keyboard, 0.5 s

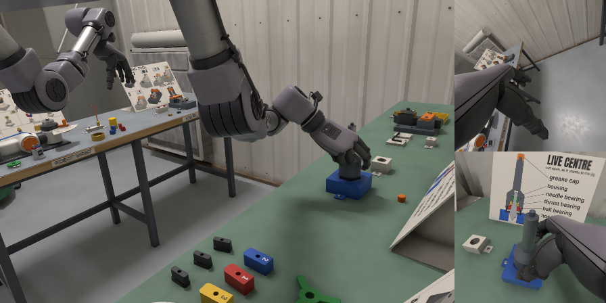R 294 363 819, 36 88 31, 66 0 -75, 71, tips 15 4 125, 24 90 125, 5 90 125, -11 40 65, -27 37 59. L -374 161 1137, 0 100 0, -29 0 -96, 96, tips 15 12 123, 26 -105 124, 5 -106 125, -16 -106 122, -40 -102 103. Base. Camera 455, -3 36 93, 100 8 0

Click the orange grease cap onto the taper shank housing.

R> r15 s39 k4 q18 j3
